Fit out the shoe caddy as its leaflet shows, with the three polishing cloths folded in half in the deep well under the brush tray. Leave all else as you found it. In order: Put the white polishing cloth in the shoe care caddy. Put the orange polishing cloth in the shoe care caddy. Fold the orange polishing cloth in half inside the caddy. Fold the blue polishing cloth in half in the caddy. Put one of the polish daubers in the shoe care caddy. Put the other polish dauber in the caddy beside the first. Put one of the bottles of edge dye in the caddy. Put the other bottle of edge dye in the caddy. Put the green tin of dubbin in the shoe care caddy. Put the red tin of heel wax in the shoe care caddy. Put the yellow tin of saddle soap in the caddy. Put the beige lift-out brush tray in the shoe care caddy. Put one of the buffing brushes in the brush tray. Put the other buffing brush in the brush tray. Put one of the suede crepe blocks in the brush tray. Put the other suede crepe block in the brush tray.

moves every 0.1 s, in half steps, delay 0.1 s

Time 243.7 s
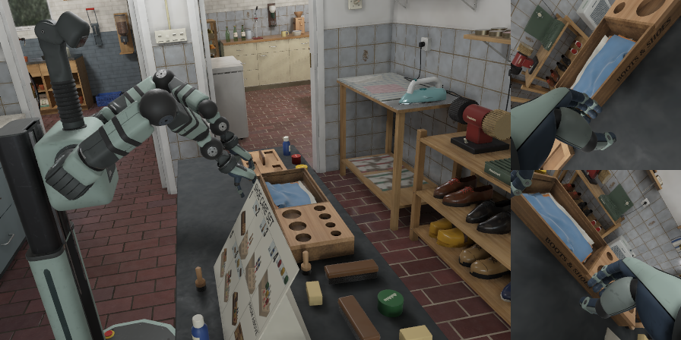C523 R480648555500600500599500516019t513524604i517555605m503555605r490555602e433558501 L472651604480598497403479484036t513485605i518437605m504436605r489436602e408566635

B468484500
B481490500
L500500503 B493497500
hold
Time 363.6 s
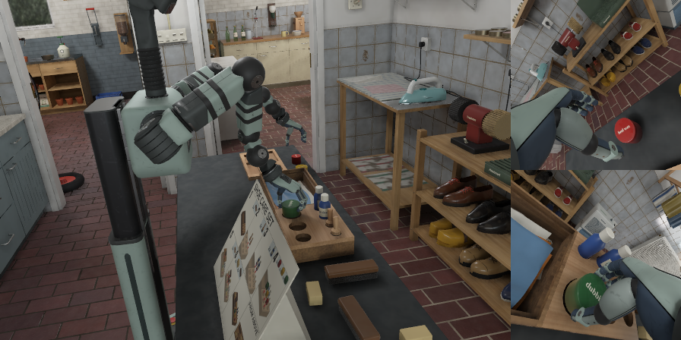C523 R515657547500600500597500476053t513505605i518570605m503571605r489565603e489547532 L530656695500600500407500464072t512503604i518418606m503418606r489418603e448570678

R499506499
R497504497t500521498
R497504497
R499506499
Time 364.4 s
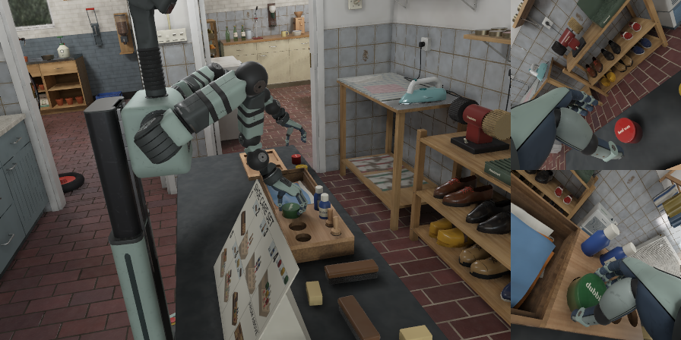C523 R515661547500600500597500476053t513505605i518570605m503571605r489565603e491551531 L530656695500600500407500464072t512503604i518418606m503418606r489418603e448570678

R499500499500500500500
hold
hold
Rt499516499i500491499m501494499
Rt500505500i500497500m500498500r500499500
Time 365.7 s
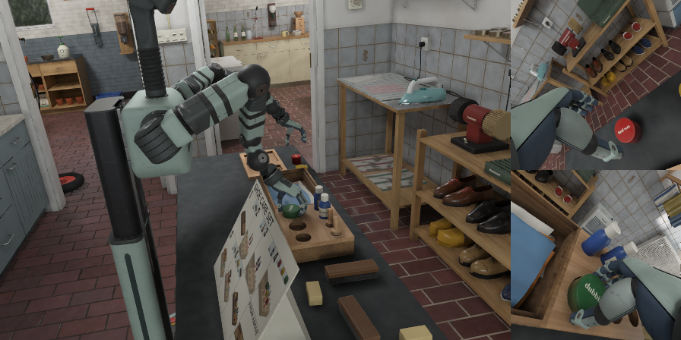C523 R515661547500600500597500476060t513501605i518573605m503574605r489569603e492552530 L530656695500600500407500464072t512503604i518418606m503418606r489418603e448570678

Rt500499500
hold
hold
hold
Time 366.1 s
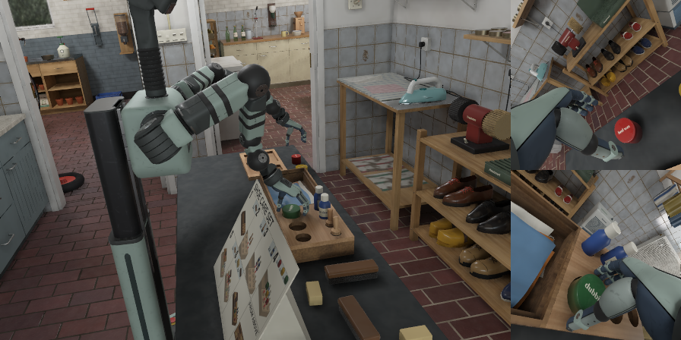C523 R515661547500600500597500476076t513495605i518584605m503584605r489583602e492552530 L530656695500600500407500464072t512503604i518418606m503418606r489418603e448570678

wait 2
R497494497
R497488497
R499478499
R499468499
R497458497
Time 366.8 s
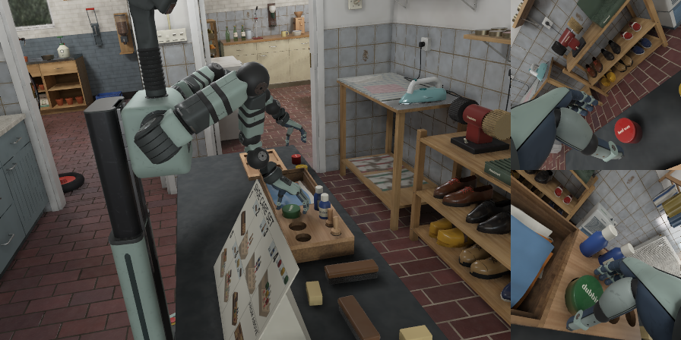C523 R516658547500600500597500476076t513495605i518584605m503584605r489584602e491550529 L530656695500600500407500464072t512503604i518418606m503418606r489418603e448570678

R497454497
R497450497
R500448497500502500500
R504444493500506500500
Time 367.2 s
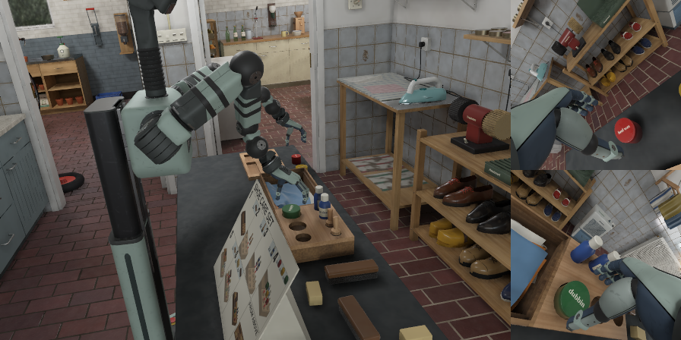C523 R515649547500600500597500476076t513495605i518584605m503584605r489584602e487542526 L530656695500600500407500464072t512503604i518418606m503418606r489418603e448570678

R509442486500508500500
R516446474500512500500
R522454462500516500500
R528466448500520500500e497488456
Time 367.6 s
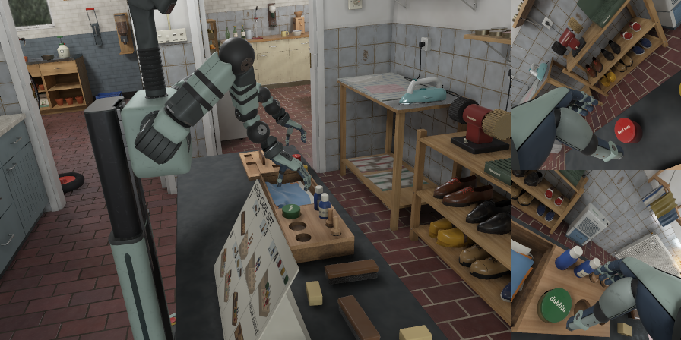C523 R518637544500600500595500470076t513495605i518584605m503584605r489584602e482533519 L530656695500600500407500464072t512503604i518418606m503418606r489418603e448570678

R534476437500522500500
R539486427500522500500
R540492423500522500500
R540494423500522500500
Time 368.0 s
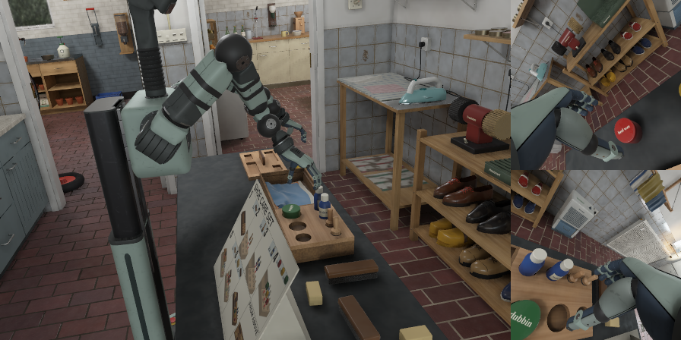C523 R526631532500600500589500455076t513495605i518584605m503584605r489584602e482531509 L530656695500600500407500464072t512503604i518418606m503418606r489418603e448570678

R539494422500522500500
R537496420499520499500
R533498419499520499500
R530500419500518500500
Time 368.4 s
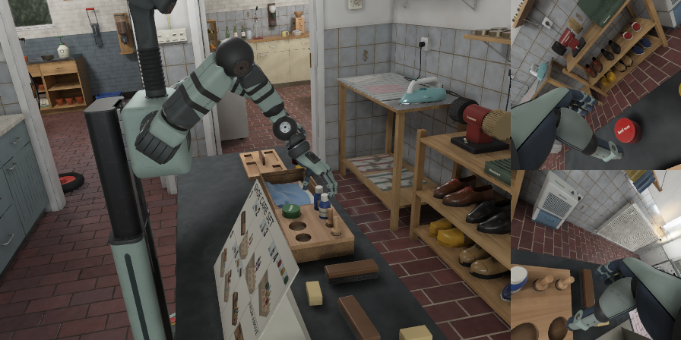C523 R535630515500600500581500441076t513495605i518584605m503584605r489584602e483532499 L530656695500600500407500464072t512503604i518418606m503418606r489418603e448570678

R529500417500518500500
R528500416500518500500
R525502416500516500500e507520461
R525502416499516499500e507522463
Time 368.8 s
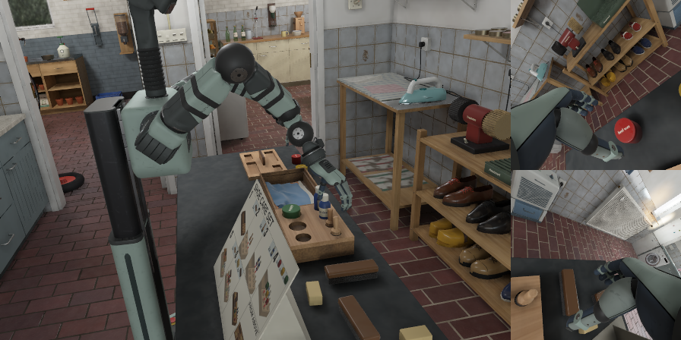C523 R542630497500600501572501430076t513495605i518584605m503584605r489584602e483534491 L530656695500600500407500464072t512503604i518418606m503418606r489418603e448570678

R528500416499516499500
R528500416500516500500
R526502417500516500500
R526502417500516500500
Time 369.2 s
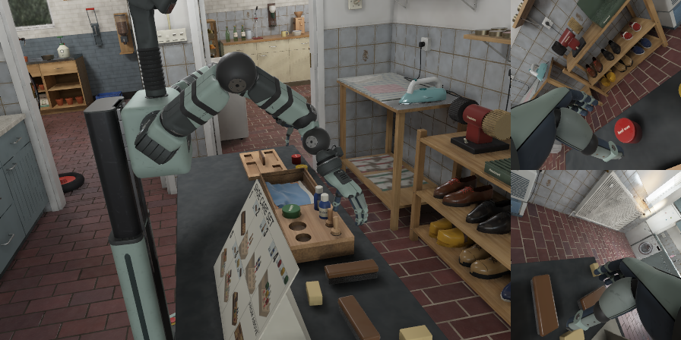C523 R549630479500600500563500422076t513495605i518584605m503584605r489584602e484538483 L530656695500600500407500464072t512503604i518418606m503418606r489418603e448570678

R526500420499516499500
R523500426499516499500
R519500438500512500500
R514500457500508500500
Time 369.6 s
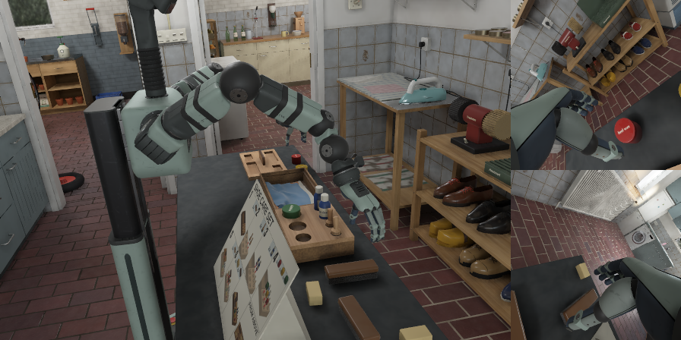C523 R555631462500600500553500415076t513495605i518584605m503584605r489584602e486543479 L530656695500600500407500464072t512503604i518418606m503418606r489418603e448570678

R508500473500506497500
R500498486
hold
hold
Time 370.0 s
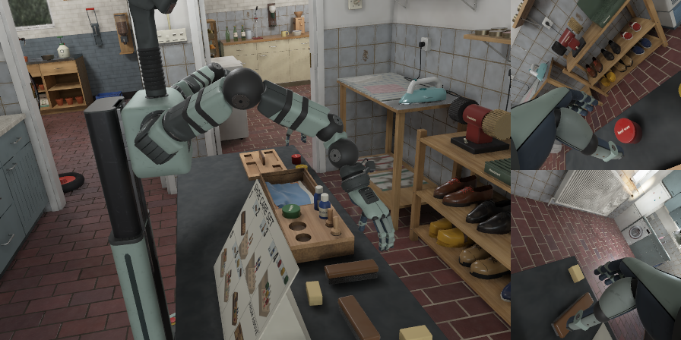C523 R557631455500600500549500413076t513495605i518584605m503584605r489584602e487546478 L530656695500600500407500464072t512503604i518418606m503418606r489418603e447570678

hold
R499500501 L499502499
L497508497
L497518497
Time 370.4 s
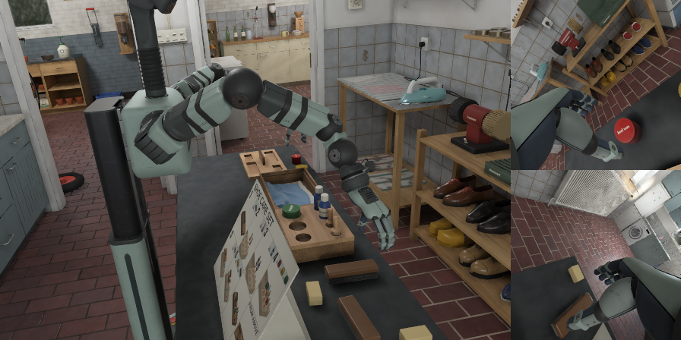C523 R557631455501600500549500413076t513495605i518584605m503584605r489584602e487546478 L530656695500600500407500464072t512503604i518418606m503418606r489418603e448570678

L499524499
L497530500
L496532498
L497532497
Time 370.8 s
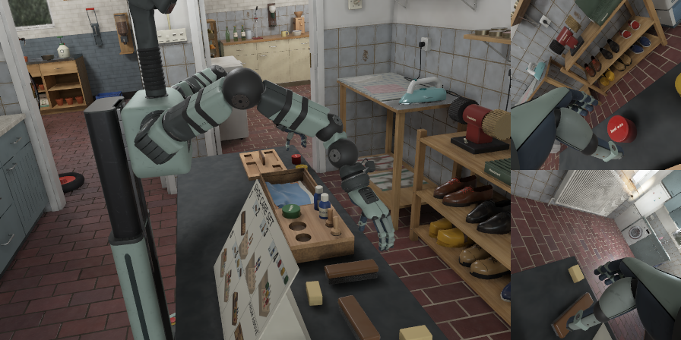C523 R557631455501600500549500413076t513495605i518584605m503584605r489584602e487546478 L530662695500600500407500464072t512503604i518418606m503418606r489418603e450572678

L499528499
L499526499
L497524497
L497522500
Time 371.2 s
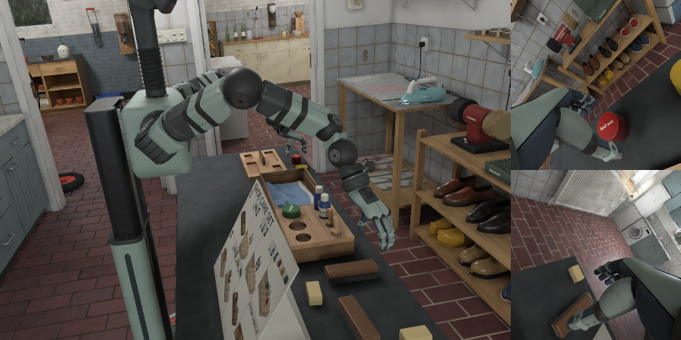C523 R557631455501600500549500413076t513495605i518584605m503584605r489584602e487546478 L530669695500600500407500464072t512503604i518418606m503418606r489418603e452576677

L497518500
L499512499
L499506499
hold
